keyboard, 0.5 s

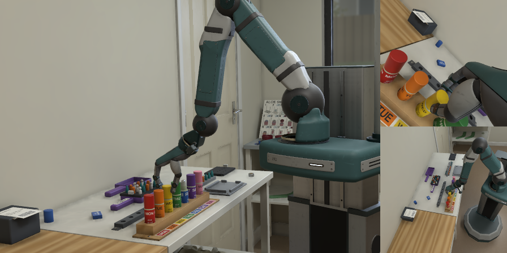R -85 380 1543, -6 100 3, -92 -7 38, 21, tips 16 28 124, 20 65 126, 4 62 124. Base. Camera 487, 0 12 99, 100 4 0

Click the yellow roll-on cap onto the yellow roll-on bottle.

> f13 x15 thumb 1 11 -7 index 0 -5 -4 middle 1 -4 -2
